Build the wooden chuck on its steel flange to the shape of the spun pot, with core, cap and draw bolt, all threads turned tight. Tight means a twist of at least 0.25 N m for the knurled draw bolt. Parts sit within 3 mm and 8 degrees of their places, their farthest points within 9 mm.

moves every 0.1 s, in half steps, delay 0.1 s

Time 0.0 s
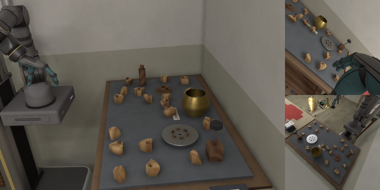C527 R406600472500600500600500496081t513490603i518589604m503590605e364553547

R502500501
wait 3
Re510500501
hold
R504500507
R509500519
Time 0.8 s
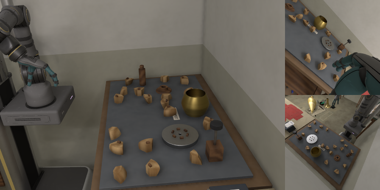C527 R405600472500600500600500496081t513490603i518589604m503590605e365553547

R514500537500498500500
R521500556500496500500
R529500579500494500500
R537500598500494500500e490508580
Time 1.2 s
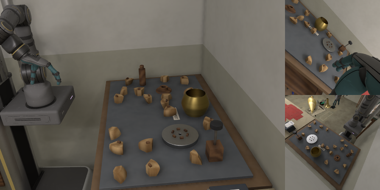C527 R407600477500600500600500497081t513490603i518589604m503590605e365553552

R541500612500494500500
R543500618500494500500
R547500621502492501500
R546500623502492501500
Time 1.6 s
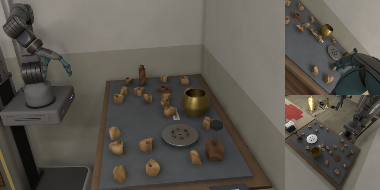C527 R414600495500600499600500500081t513490603i518589604m503590605e362555566

R544500623502492501500e479536581
R544500623500492500500e496544588
R545502621500492500500e508552590
R545510621502492501500e509558586
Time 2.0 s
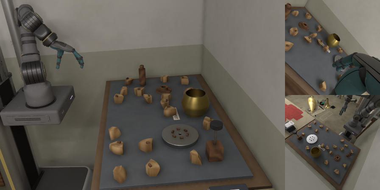C527 R420600514500600499600500504081t513490603i518589604m503590605e359561581

R545522621502494501500e501560577
R543534618502494501500e494564571
R542550614502494499500e482562562
R542562610502492499500e482566555
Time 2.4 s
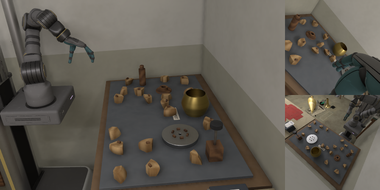C527 R429603537500600499600501509081t513490603i518589604m503590605e359572595

R539572603502492499500e480566548
R539578598e481568545
R537582596500494500500e474560534
R536582593500494500500e477560531
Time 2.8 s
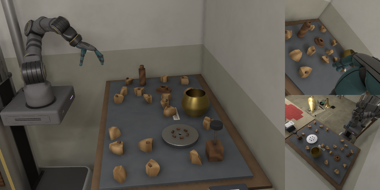C527 R435614555500600500599500513081t513490603i518589604m503590605e356583604

R532574586e479552523
R527562572502494499500e488550521
R521544552e492536514
R513530533e495526509
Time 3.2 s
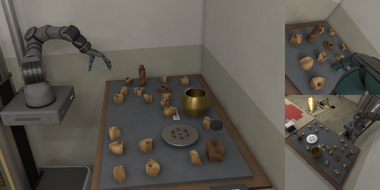C527 R440626569499600499599501515081t513490603i518589604m503590605e353593608

R508514517
hold
hold
hold
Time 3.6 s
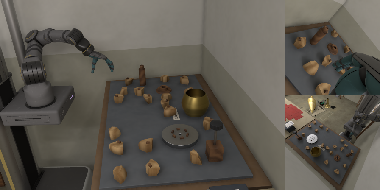C527 R442631575500600500599500516081t513490603i518589604m503590605e352596610

hold
hold
hold
R503498497
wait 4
Re512520510
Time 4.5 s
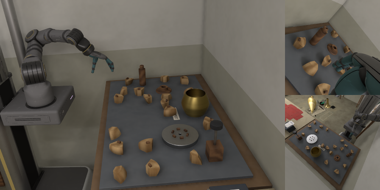C527 R442631575500600500599500517081t513490603i518589604m503590605e352596610

Re522538517
Re526546520
hold
hold
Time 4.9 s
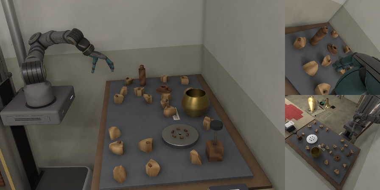C527 R442631575500600500599500517081t513490603i518589604m503590605e355601612

hold
hold
B504498502
B515494506
B530488513
